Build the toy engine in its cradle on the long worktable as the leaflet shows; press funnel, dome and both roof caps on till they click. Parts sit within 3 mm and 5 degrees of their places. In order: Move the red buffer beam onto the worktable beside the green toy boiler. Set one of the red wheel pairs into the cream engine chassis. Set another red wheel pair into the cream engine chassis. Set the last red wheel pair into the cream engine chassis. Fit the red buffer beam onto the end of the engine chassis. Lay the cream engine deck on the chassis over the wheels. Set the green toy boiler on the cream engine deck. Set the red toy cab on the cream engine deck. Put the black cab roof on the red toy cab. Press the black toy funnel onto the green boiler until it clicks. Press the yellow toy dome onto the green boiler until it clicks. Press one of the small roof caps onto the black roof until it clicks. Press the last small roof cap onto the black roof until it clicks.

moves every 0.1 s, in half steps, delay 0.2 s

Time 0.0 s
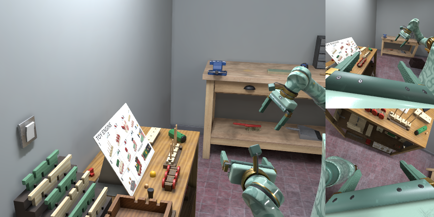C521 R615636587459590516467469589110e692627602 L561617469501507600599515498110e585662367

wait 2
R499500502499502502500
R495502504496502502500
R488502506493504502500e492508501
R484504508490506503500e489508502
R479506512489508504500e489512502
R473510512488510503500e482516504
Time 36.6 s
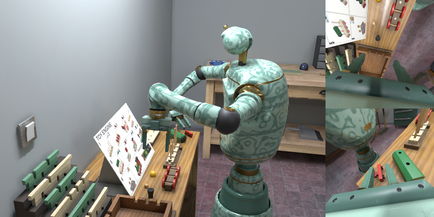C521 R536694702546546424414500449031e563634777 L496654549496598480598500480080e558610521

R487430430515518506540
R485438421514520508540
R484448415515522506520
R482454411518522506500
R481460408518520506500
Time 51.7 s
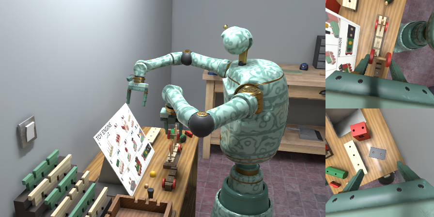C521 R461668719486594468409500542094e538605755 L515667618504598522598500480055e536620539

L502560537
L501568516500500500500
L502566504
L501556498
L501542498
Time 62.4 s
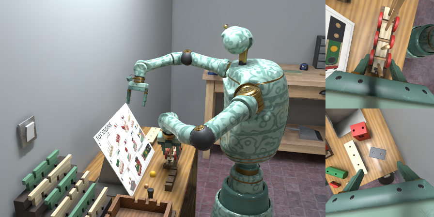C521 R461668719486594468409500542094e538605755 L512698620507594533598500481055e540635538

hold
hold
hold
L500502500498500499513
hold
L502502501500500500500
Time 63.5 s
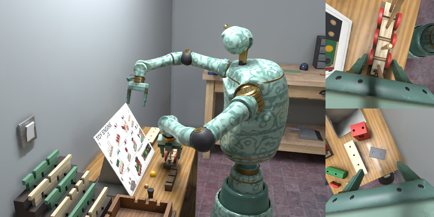C521 R461668719486594468409500542094e538605755 L512700620507594533598500481068e540636538

L520446580500526500500
L523458592500528500500
L525468596500528500514
L527474600500528500500
L526478602500530500500
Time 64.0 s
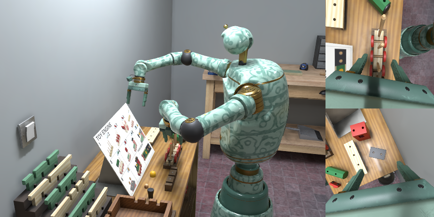C521 R461668719486594468409500542094e538605755 L516686636513594531593500462068e530631550

L526484602503528500500
L527490603503528500500
L529494602502528501500
L529498602502528501500
L529506602502528501500
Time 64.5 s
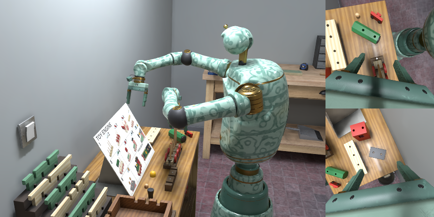C521 R461668719486594468409500542094e538605755 L523681665522594527579499438082e519629578

L531516598503528500500
L533530590501526498500
L530546570502520501500
L528562543502512501500
L522564521502506501500
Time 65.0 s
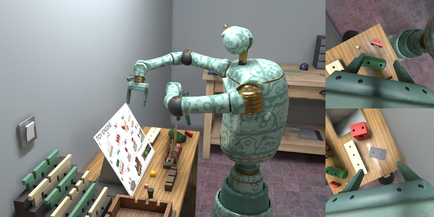C521 R461668719486594468409500542094e538605755 L531685692528594520559499420082e520629609

L516554509
L511534506
L506514502
hold
hold
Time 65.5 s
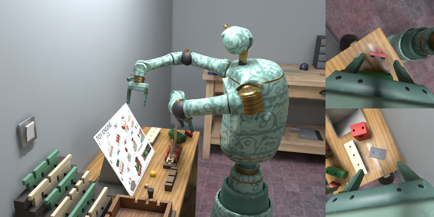C521 R461668719486594468409500542094e538605755 L537699699529594518554500416082e524636617

hold
hold
L502514504500498500500
L504530508
L507536510
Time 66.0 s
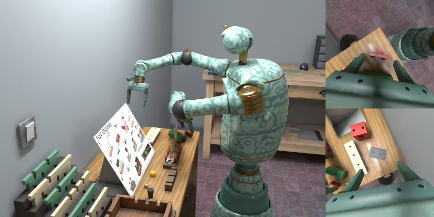C521 R461668719486594468409500542094e538605755 L537700699529594519554500416082e524637617

L508532509
L508524506
L506516502
hold
hold
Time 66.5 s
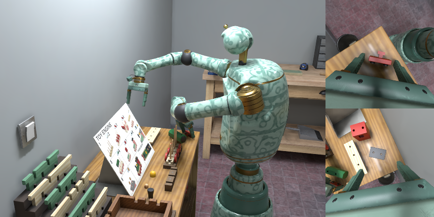C521 R461668719486594468409500542094e538605755 L539708701529594519555500416082e527641620

L500498500500500500460
L500500500500500500460
L502500501500500500460
L503500500500500500490
L503500500500500500490
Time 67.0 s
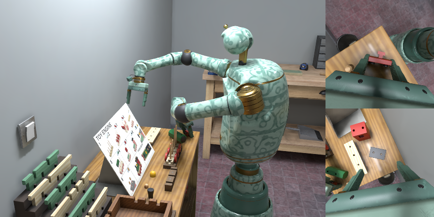C521 R461668719486594468409500542094e538605755 L539709701529594519555500416057e527642620

L501500498500500500490
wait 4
L500474500
L501446498
L499420494500498500500e481464488
L498402489500494500500
L492402471500490500500
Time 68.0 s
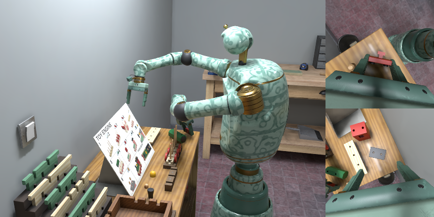C521 R461668719486594468409500542094e538605755 L539703701529594519555500416057e526639619

L486410452500486500500
L481422433498482499500
L477432420498482499500
L476444412498480499500
L474452408498480499500
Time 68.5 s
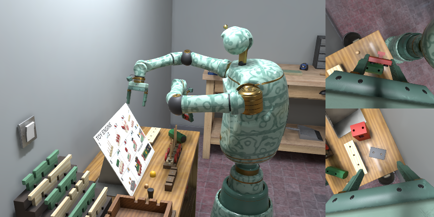C521 R461668719486594468409500542094e538605755 L536678691526594522564501423057e519626606

L472460404498480499500e500488400
L471466403498480499500
L472472401498478499500
L473478400498478499500
L471484398498480499500
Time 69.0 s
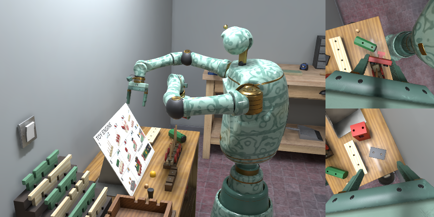C521 R461668719486594468409500542094e538605755 L529666669522594527576501435057e517621579

L470488397500480500500
L468494396500478500500
L470502397498478499500
L470512397498478499500
L470522400498478499500
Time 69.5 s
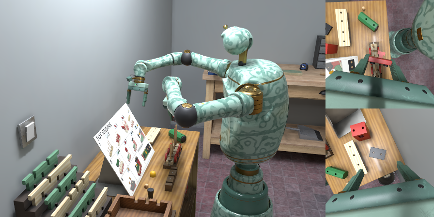C521 R461668719486594468409500542094e538605755 L520661638515594531589501454057e527619551

L473534407498478499500
L474546415500478500500
L481558436500482500500
L488564459499486502500
L493568480499492502500
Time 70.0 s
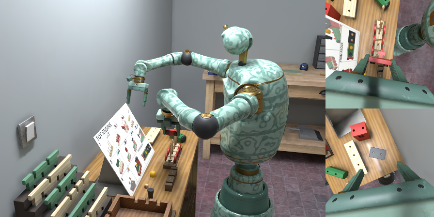C521 R461668719486594468409500542094e538605755 L511669612509594534596500473057e543621532

L498568493
L500568500500498500500
L500566500
L502556501
L502542501
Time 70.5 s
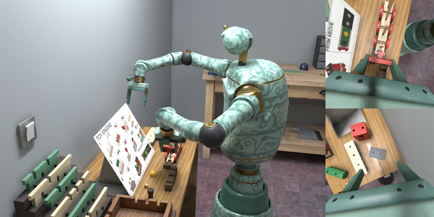C521 R461668719486594468409500542094e538605755 L509687606507594534598500480057e548628529

L500522500
hold
L500500500
hold
hold
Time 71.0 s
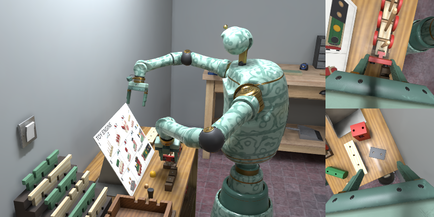C521 R461668719486594468409500542094e538605755 L509697606507594534598500480057e548632530

L503502502
L502504504
L502506504499500502500
L502506504
L503508502
L502508501
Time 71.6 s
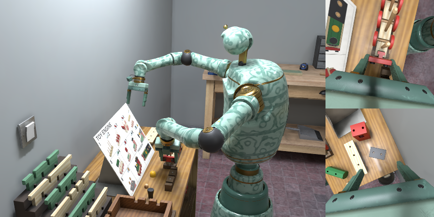C521 R461668719486594468409500542094e538605755 L510699607506594533598501480057e547633530

L500510500
L500508500
L502504501
hold
hold
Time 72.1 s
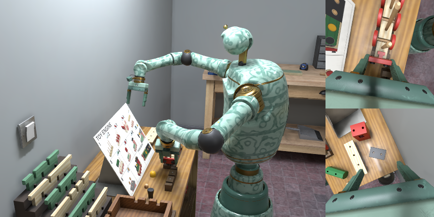C521 R461668719486594468409500542094e538605755 L510701607506594533598501480057e547634531

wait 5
L500506500
L500512500500498500513
L503510500
L503502500500500500500
hold
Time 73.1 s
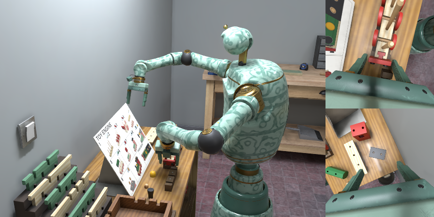C521 R461668719486594468409500542094e538605755 L510702607506594533598500481070e547635531

L500494500
L500474500
L502446501
L497420508
L493406520
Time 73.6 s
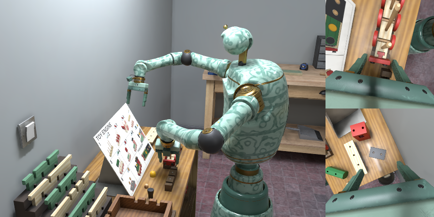C521 R461668719486594468409500542094e538605755 L510699607506594533598501481070e547634531

L483406540498502499500
L474416558498502499512
L466432575500502500500
L463448585
L461462591
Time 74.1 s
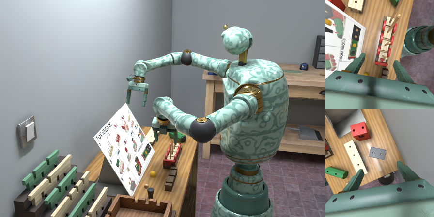C521 R461668719486594468409500542094e538605755 L505675618506594533598500480082e540626536

L458472596500502500500
L458486599
L460496600
L461510598502500501500
L463520600502502501500
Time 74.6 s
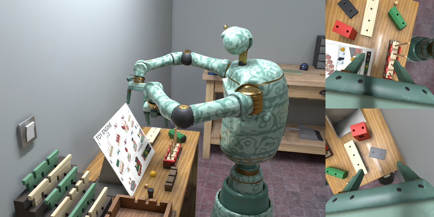C521 R461668719486594468409500542094e538605755 L494668644508594532598499478082e523622559

L465534596
L469548592
L477564583
L486578572502500501500
L493588555
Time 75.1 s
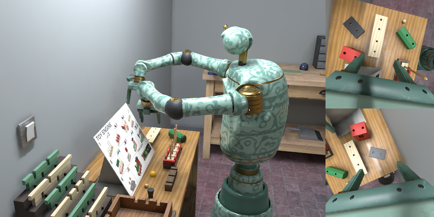C521 R461668719486594468409500542094e538605755 L485676670509594532597499477082e517624587

L500588540
L504572525
L504552515
L502528507
L502508501502500501500
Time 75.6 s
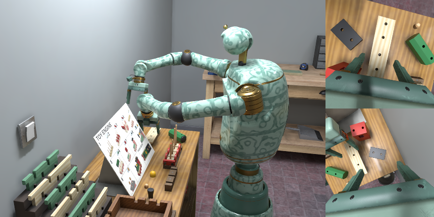C521 R461668719486594468409500542094e538605755 L484697682509594533597499477082e520635605

hold
hold
L502514501
L503528502500498503500
L504530505
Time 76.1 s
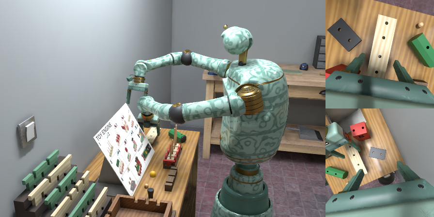C521 R461668719486594468409500542094e538605755 L484699683508594533597500477082e521637606

L502524507
L502518507
L502512504
L502506501
L502500501500500500500
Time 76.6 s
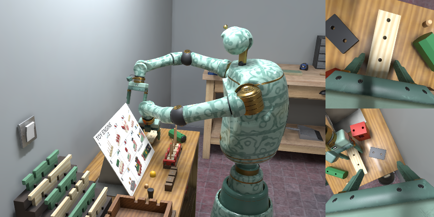C521 R461668719486594468409500542094e538605755 L485706685507594533598501478082e523640609

hold
L500498500500500500460
L501500498500500500460
L501500498500500500460
L501498498500500500460
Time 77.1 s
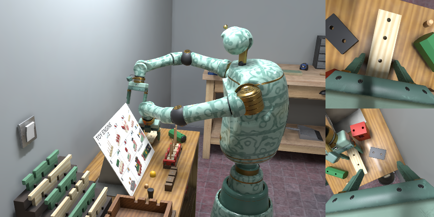C521 R461668719486594468409500542094e538605755 L485707685507594533598501478065e523641609

L500498500500500500490
L500500500500500500490
L502500501500500500490
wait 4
L501476498
L502450497
L507424490
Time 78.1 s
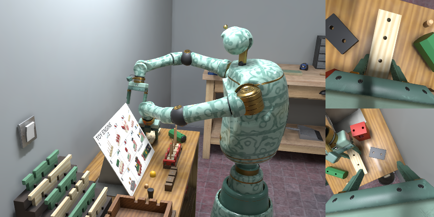C521 R461668719486594468409500542094e538605755 L485707685507594533598501478057e523641609

L514410481
L524408465
L533416452
L540424440
L545432434e499474419
